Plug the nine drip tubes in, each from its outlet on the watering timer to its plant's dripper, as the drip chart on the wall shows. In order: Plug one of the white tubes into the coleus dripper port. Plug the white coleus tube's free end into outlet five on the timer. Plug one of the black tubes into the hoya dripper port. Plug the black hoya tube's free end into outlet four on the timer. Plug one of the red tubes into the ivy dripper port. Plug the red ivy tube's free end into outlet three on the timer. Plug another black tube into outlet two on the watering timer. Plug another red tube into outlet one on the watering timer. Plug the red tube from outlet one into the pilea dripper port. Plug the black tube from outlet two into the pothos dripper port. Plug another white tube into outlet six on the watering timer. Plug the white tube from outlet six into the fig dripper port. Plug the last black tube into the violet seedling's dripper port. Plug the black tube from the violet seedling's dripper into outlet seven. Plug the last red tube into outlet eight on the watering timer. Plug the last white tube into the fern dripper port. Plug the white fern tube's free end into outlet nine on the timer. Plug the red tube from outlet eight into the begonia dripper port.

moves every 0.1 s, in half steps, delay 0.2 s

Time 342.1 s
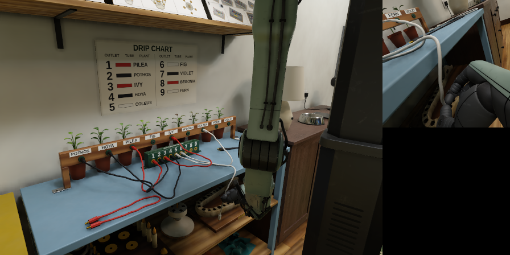C517 R541649487434552555564500577000t523545629i525563630m508554576r487552568e543554384

R539460479496498495500
R536452486496496493500
R533442498493494492500
R531432511491490490500
R527420525489486487500
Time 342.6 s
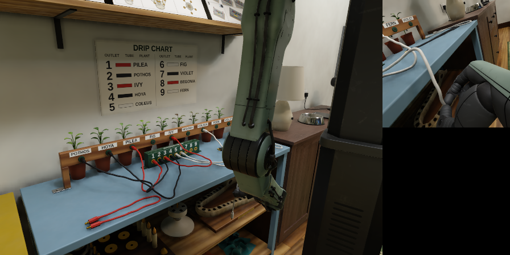C517 R553637480437558551562500578000t523545629i525563630m508554576r487552568e531551375

R522410535489484485500
R517408539490484482500
R517408539490484482500
R517406539491482484500
R517406541491482484500t502519489
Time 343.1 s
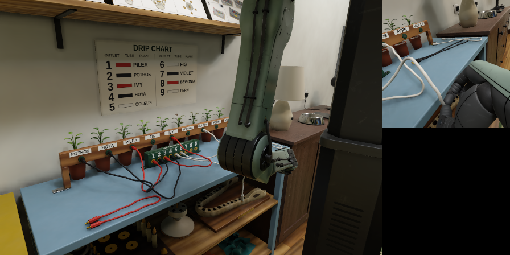C517 R560614488441572536552500586000t523545629i525563630m508554576r487552568e532551374

R517408541492482482500
R516410543492480482500
R508410550493478483500
R501414556494474483500
R494424565495470485500
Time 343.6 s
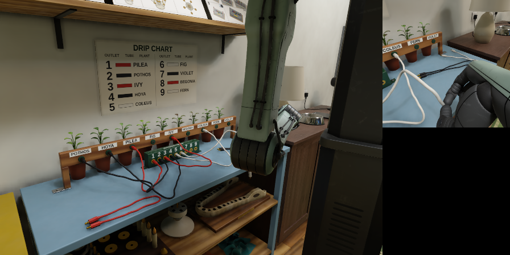C517 R565589498450584519536500593000t523546629i525563630m508554576r487552568e542554387

R483434571496468489500
R477448571499466490500
R473460565499464492500
R475478554499464492500
R482494542500466494500
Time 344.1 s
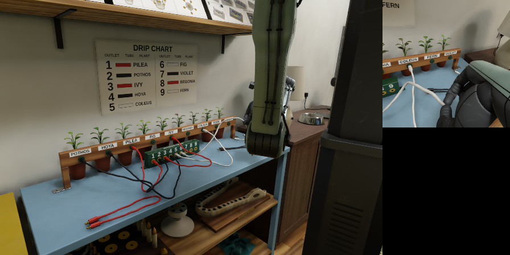C517 R562572514458591504511500599000t523546629i525563630m508554576r487552568e553553408

R488506527503466495500
R492514520503464495500
R494522513503464495500
R496526508503466495500
R497532503503466495500
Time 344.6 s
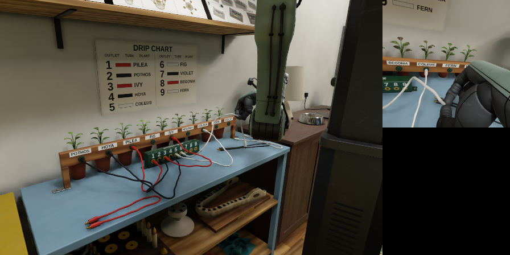C517 R557571524465593491476501597000t523546629i525563630m508554576r487552568e559548426

R499536498503466495500
R500538494503464495500
R501540491503464495500
R504542492503466497500
R503544491503466497500
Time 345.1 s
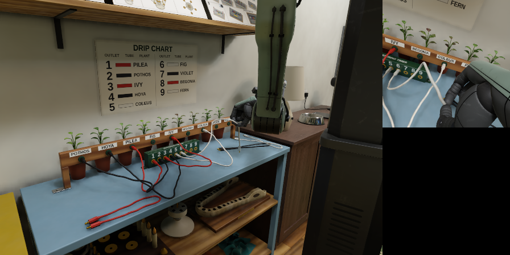C517 R557582524476595482442501581000t523546629i525563630m508554576r487552568e562544434

R503542489505466496500
R503542489505464496500
R505544488503464497500
R505544488503466497500
R503544489505466496500
